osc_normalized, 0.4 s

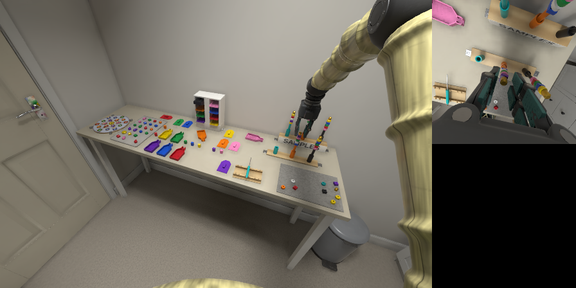R 894 -310 982, 1 0 -100, -24 -97 0, 28. Camera 136 12 1456, 78 11 -62, 14 -99 0

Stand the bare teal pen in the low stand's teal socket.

[-0.306, 0.142, -0.011, 0.014, 0.059, 0.000, 0.50]
